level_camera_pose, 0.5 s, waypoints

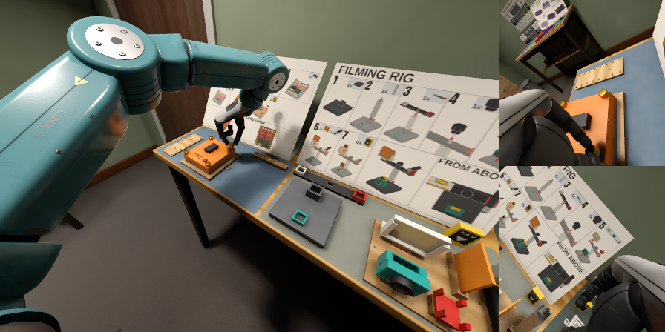R 428 135 59, 0 100 0, 41 0 91, 16, tips 15 25 125, 15 69 126, 6 43 74. L -57 287 443, 0 100 0, 100 0 1, 4, tips 16 -33 124, 16 -59 125, 6 -45 62. Base. Head 24 41. Camera 353, 0 66 75, 100 0 0
R607534265500600500541500591016t500500500i500500500m500500500 L486572361500600500600500501004t500500500i500500500m500500500 B500500500 E500500

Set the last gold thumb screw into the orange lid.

R607534265500600500541500591017t500499500 L486574361500600500600500501000t501490497i502509496m500501501
